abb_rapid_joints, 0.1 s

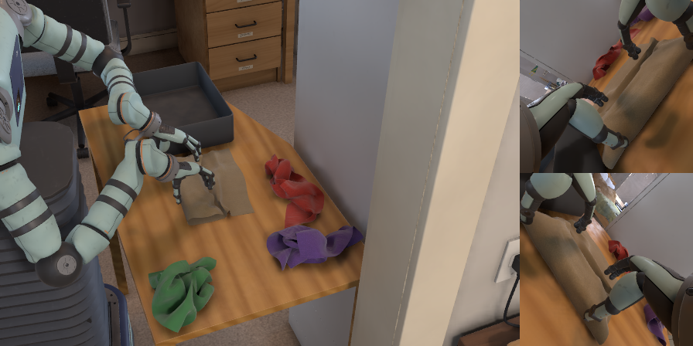R joints 22 30 -31 120 41 -87 51, 455 -121 846, 14 2 -99, 92 38 14, 70, tips 12 -2 105, 18 80 106, 3 80 105. L joints 50 27 -66 113 42 -111 112, 439 14 844, 14 2 -99, -99 10 -14, 70, tips 12 2 104, 18 -80 105, 3 -80 105. Torso joints 256. Base. Camera 367 -1332 1877, 16 76 -63, 98 -20 0
T_ROB_R: MoveAbsJ [21.7,30.4,-30.7,120.4,40.5,-86.7,51.4], vmax, fine, tool0;
T_ROB_R: g_MoveTo 70.0;
T_ROB_R: Set_thumb [12.4,-2.3,104.7];
T_ROB_R: Set_index [18.0,80.4,105.7];
T_ROB_R: Set_middle [3.0,80.3,105.1];
T_ROB_L: MoveAbsJ [50.1,26.9,-66.3,113.4,42.2,-111.0,112.2], vmax, fine, tool0;
T_ROB_L: g_MoveTo 69.7;
T_ROB_L: Set_thumb [12.4,2.0,104.4];
T_ROB_L: Set_index [17.8,-80.4,105.3];
T_ROB_L: Set_middle [3.3,-80.3,105.0];
Set_torso [255.5];
Set_base [0.0,0.0,0.0];

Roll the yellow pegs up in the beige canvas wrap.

T_ROB_R: MoveAbsJ [20.9,30.4,-31.6,118.8,38.4,-83.7,50.4], vmax, fine, tool0;
T_ROB_R: g_MoveTo 70.1;
T_ROB_R: Set_thumb [12.5,-1.9,104.8];
T_ROB_R: Set_index [18.0,80.5,105.6];
T_ROB_R: Set_middle [3.0,80.5,105.1];
T_ROB_L: MoveAbsJ [49.8,27.1,-67.7,112.1,40.2,-108.5,112.0], vmax, fine, tool0;
T_ROB_L: g_MoveTo 69.8;
T_ROB_L: Set_thumb [12.4,1.5,104.4];
T_ROB_L: Set_index [17.7,-80.1,105.3];
T_ROB_L: Set_middle [3.3,-80.0,105.0];
Set_torso [254.7];
